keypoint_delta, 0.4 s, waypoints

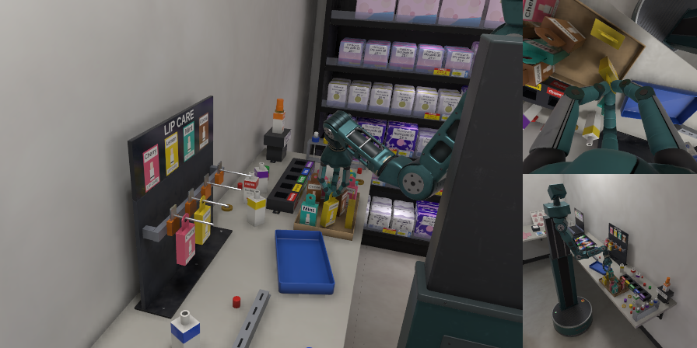R 247 574 1176, 0 100 0, -30 0 -95, 0, tips 0 -7 152, 9 5 153, -7 4 152. Base. Camera 708, 2 41 91, 100 -5 0

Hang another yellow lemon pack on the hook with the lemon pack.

R494404494498499497501499505t500508496i487492492m510495494 B500500500
